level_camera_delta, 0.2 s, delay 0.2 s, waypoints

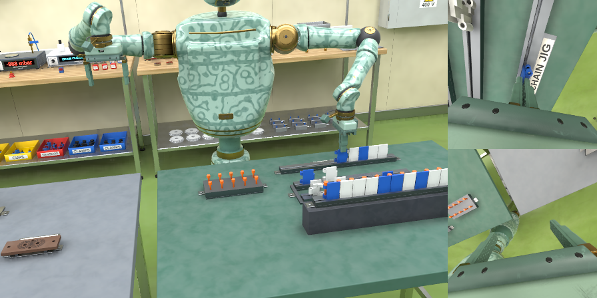R -406 351 1391, 0 100 0, -100 0 6, 110. L 407 665 1444, 0 100 0, -14 0 99, 3. Camera 1590, -2 41 91, 100 6 0

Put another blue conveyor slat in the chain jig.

R500500500 L508500502500500500509
